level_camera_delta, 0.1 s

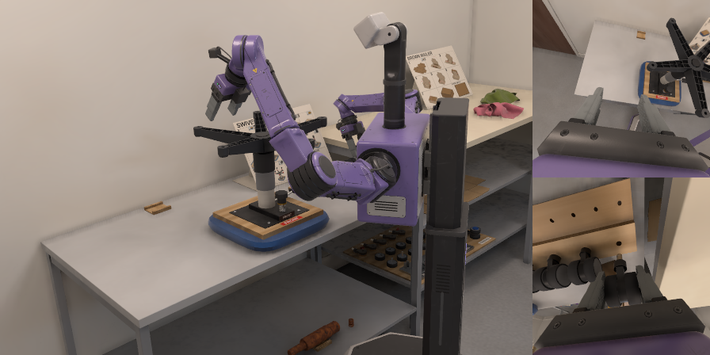R 346 797 2441, 26 91 -31, 78 0 63, 51. L -139 376 1558, -40 79 47, 76 0 65, 62. Base. Camera 1600, -2 34 94, 100 6 0

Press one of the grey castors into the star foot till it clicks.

R499469491500502500490 L500500500 B500500500
